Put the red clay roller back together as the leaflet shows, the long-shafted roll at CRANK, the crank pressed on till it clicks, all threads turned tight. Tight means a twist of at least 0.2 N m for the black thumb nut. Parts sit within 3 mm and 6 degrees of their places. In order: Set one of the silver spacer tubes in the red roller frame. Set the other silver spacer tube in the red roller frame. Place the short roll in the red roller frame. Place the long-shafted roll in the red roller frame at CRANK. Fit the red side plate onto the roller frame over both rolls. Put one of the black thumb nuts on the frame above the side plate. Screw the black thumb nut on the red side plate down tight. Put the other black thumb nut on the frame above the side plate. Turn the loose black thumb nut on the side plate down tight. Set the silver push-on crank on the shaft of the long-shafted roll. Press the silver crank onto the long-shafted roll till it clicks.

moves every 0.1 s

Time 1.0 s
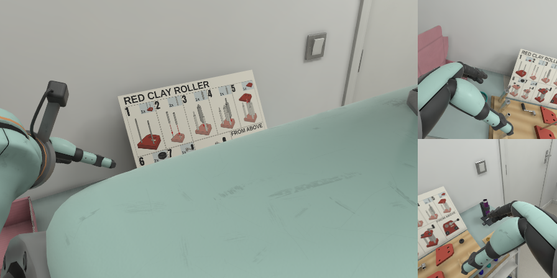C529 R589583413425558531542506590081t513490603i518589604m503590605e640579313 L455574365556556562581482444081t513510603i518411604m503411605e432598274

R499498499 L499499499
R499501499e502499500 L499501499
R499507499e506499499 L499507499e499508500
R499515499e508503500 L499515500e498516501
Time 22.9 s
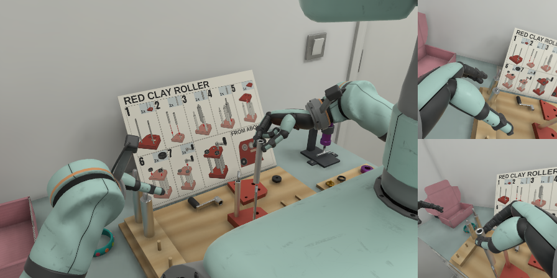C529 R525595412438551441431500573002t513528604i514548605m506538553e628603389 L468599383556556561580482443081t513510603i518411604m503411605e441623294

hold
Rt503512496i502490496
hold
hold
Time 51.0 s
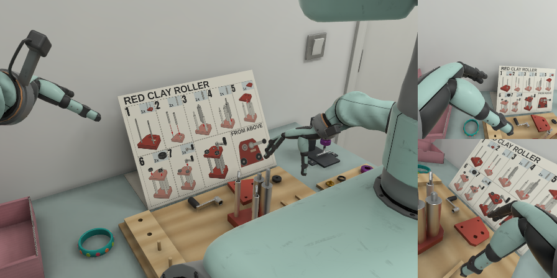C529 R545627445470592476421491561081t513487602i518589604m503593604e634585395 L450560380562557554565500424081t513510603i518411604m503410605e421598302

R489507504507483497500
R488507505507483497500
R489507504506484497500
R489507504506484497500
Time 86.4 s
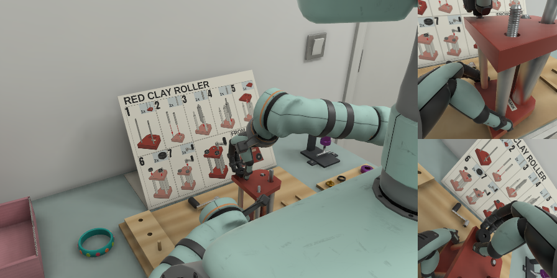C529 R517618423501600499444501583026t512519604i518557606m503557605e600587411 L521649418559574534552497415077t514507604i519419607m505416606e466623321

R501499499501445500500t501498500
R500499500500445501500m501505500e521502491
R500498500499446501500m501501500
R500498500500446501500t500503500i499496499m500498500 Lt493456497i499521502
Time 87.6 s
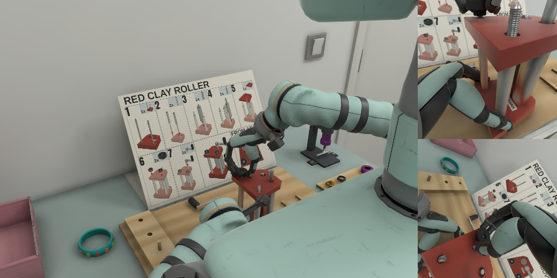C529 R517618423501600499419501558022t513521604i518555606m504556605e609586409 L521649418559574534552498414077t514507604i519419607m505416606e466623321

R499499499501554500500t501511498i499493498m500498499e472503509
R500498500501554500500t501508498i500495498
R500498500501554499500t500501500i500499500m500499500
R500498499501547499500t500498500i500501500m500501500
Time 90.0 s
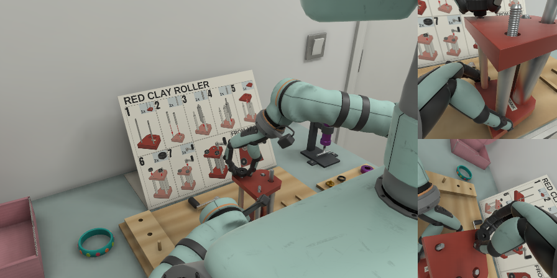C529 R517618423501600500409501541019t513523604i518554605m503554605e610586408 L521649418559574533552497414077t514507604i519419607m505416606e466623321

R499499499500554500500
R499499499501554500500
R499499499501554500500t501508499i499495499m501496499
R500499499500554499500t501503500i500498500m500499500
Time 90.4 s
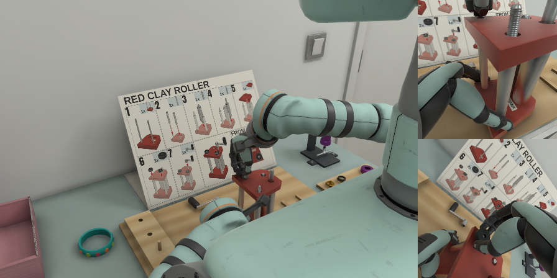C529 R517618423499600499469501595019t512522605i518554606m503555605e600585412 L521649418559574534552498415077t514507604i519419607m505416606e466623321

R500499499500546498500t500499500i500501500m500501500
R499499498501508499500i500501500e489504500
R500499498501467499500t500498499i500502499m500502499
R502499498500450499500t500497500i500502500m500502500
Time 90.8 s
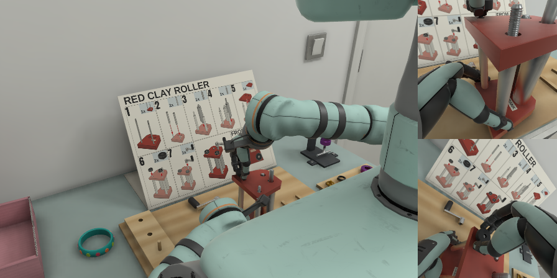C529 R517618423500600499463501593024t512521604i518557605m503557605e596586412 L521649418559574534552498415077t514507604i519419607m505416606e466623321

R502499499500445499500t500495500i500506500m500505500
R500499499500444500500i500506500
R499498499500445501500t500498500
R500498500500446501500i500501500e510500496
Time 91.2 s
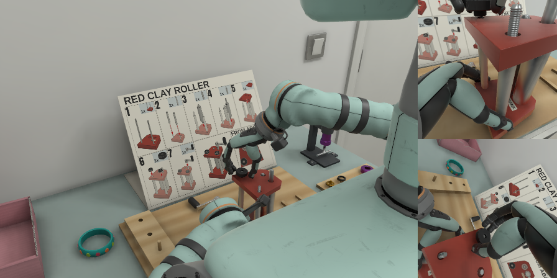C529 R517618423501600500406501535033t512517604i518563605m503561605e610587408 L521649418559574534552497415077t514507604i519419607m505416606e466623321

R501498500500446501500t501504500i500496500m501497500
R500499500499445501500t501506500i500494500m501495500
R499498500499452501500i500494500m500495500
R498497499500491500500t500504500i500494500m500495500e495502501
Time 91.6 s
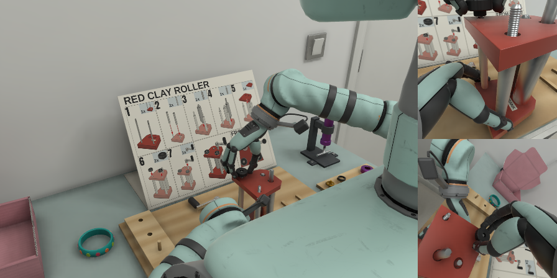C529 R517618423500600500405501468023t513521605i518557606m503557605e606587410 L521649418559574533552497415077t514507604i519419607m505416606e466623321

R499498498500533500500t500499500i500494500m500495500
R500498498500550500500m500495500 Lt492455497i499519502
R500498498500553500500t500502499i499498499m500499499e507498498
R499499499500554500500t500506499i499496499m500498499
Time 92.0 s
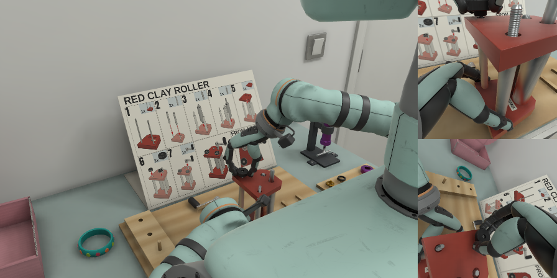C529 R517618423501600499409501541021t513521604i518554606m503555606e611586408 L521649418559574534552498414077t514507604i519419607m505416606e466623321

R499499500501554500500t501510498i499493498m500496498
R499499500501554500500t501511497i499492497m500495498
R500499499501554500500t501508498i500494498m500496498
R500498499501554499500t500502500i500499500m500499500
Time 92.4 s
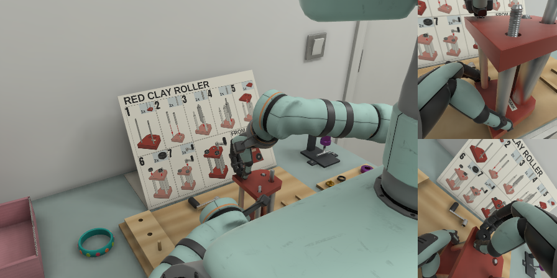C529 R517618423499600499469501595019t513523604i518554605m503555605e600585412 L521649418559574534552498414077t514507604i519419607m505416606e466623321

R500498499500546499500t500498500i500501500m500501500
R499498499501507499500t500497500i500501500m500501500
R500499499500467498500t500497500i500502500m500502500
R502499498500450499500t500497500i500502500m500502500
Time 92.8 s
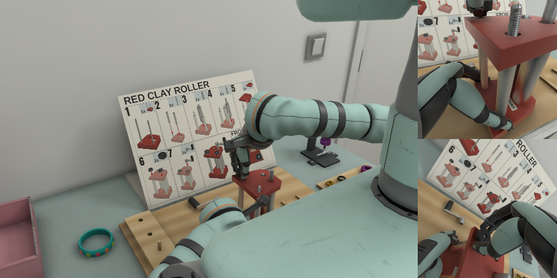C529 R517618423500600499463501593024t513520604i518556606m503558606e596585412 L521649418559574534552498415077t514507604i519419607m505416606e466623321

R502498499501446500500t500496500i500504500m500504500e537509486
R501498499500445500500t500498500i500504500
R500499499500445500500
R500499500500445500500i500503500m500502500
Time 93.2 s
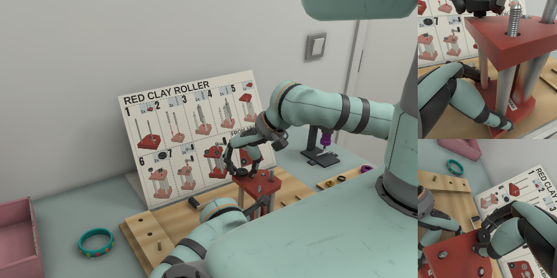C529 R517618423502600500406501535031t513517604i518561606m503561606e610587408 L521649418559574534552498415077t514507604i519419607m505416606e466623321

R500498500500446501500t500503500i500495499m500496499e497502501
R499498500499446501500t500505500i500493499m500494499
R499498500499449500500
R499497499499468501500t500504500i500496500m500495500
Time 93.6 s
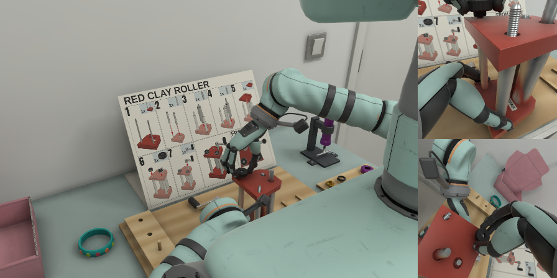C529 R517618423500600501408501461023t513521604i518556605m503556605e605587410 L521649418559574534552498414077t514507604i519419607m505416606e466623321

R499498499499488501500t500498500i500501500m500496500
R500498499m500496500
Rt499501500i499499500m501500500
R500499499500504500500t500506499i499496499m500499499
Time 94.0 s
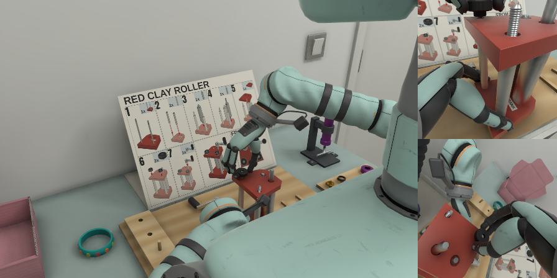C529 R517618423500600500410500457023t513519604i518556605m503554605e603586410 L521649418559574534552498414077t514507604i519419607m505416606e466623321

R500499499500524499500t500507499i500495499
R500499499500544499500e520500492
R500499499501552500500t501506499i500496499m500498499
R500499499501553500500t501507499i499495499m501497499
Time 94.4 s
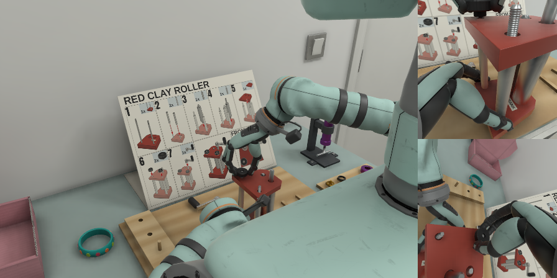C529 R517618423501600500402501521021t512521604i518555605m503555605e610585408 L521649418559574534552498414077t514507604i519419607m505416606e466623321

R499499499500553501500t501508499m501496499e496501502
R499499499500554501500t501508498i499493498
R499499499501555500500t502509498m500495499
R499499499501555499500t502507499i500495499m500496499 Li499518502m500516500
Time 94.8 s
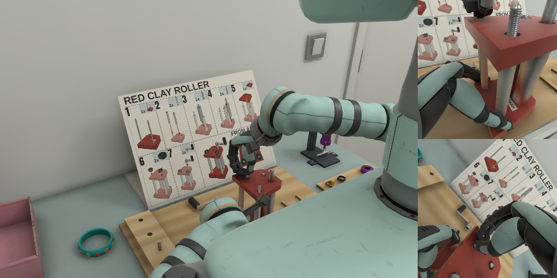C529 R517618423500600499450501586020t512522604i518554605m504555605e604585411 L521649418559574534552498414077t514507604i519419607m505416606e466623321

R499499499501554499500t500502500i500498500m500499500
R499499499501546499500t500499500i500501500m500501500
R499499499501508499500t500499500i500501500m500502500e491504500
R500499498500467499500t500498500i500502500m500502500
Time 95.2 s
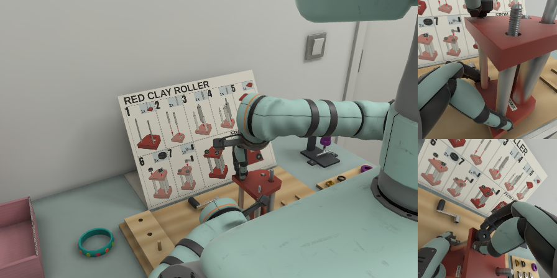C529 R516618423500600499481501598023t512521605i518556605m504557605e592584413 L521649418559573534552498414077t514507604i519419607m505416607e466623321

R502499498500450500500t500497500i500503500m500502500
R502499499501446500500t500496500i500504500m500504500
R500498499501445500500i500504500
R499498499500445501500
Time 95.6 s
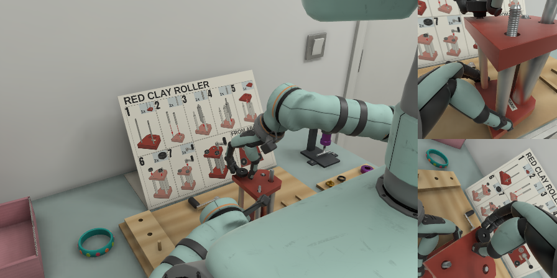C529 R517618423502600500415501553031t512517605i518561605m503560606e608587409 L521649418559574534552498414077t514507604i519419607m505416607e466623321

R500499500499445501500e510500496
R500498500499446501500t500504500i500497500m500496500
R500498500499446501500t500506500i500494500m500494500
R499498500500453501500t500506500
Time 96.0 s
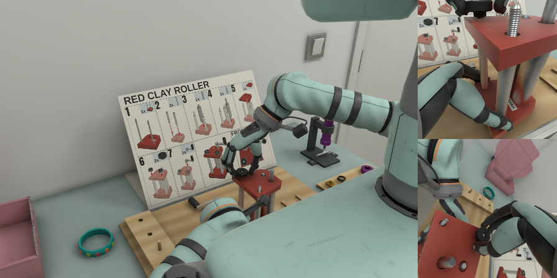C529 R517618423501600501403501475024t512521605i518558606m503557606e608586409 L521649418559574534552498414077t514507604i519419607m505416607e466623321

R498498499500491501500t500505500i500494500m500494500
R499498498500533500500t500499500i500494500m500494500e514500495
R500498498500551500500i500499500m500494500
R500498498500554500500t502505499i499497499m500498499e508498497
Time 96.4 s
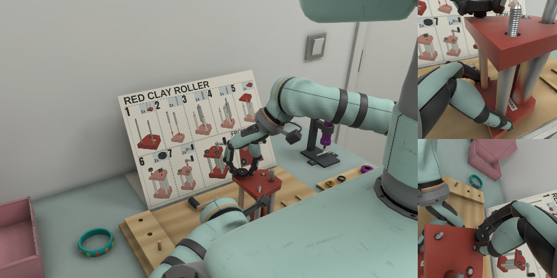C529 R517618423501600500402501521022t512520605i518555606m503553607e610585409 L521649418559574534552498414077t514507604i519419607m505416607e466623321

R500499498500554500500t502511498i499495498m500498498
R499499499500554500500t502514496i499492497m500496497 L498502499
R498499499501554500500t502512497
R499498499501554500500t501508498i500494498m500496498
